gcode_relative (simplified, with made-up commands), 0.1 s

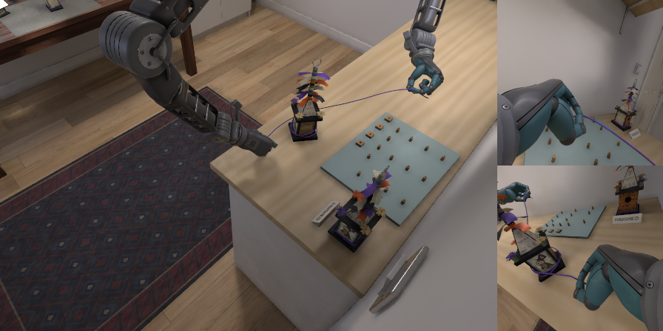R 140 -225 844, -29 70 -66, 96 20 -21, 0, tips 18 39 106, 20 49 107, 7 45 63, -11 43 56. L 414 143 987, 8 -83 -55, -92 14 -36, 0, tips 17 -39 106, 20 -48 107, 7 -45 63, -10 -43 56. Base. Camera 605 -775 1612, -44 44 -79, 70 72 1

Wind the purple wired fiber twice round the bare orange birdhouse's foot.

T1 G91 G1 X0.4 Y-0.2 Z0.5 A0.1 B0.4 C0.9 S0.0
T2 G91 G1 X7.9 Y-14.3 Z0.1 A0.0 B0.1 C-1.8 S0.0
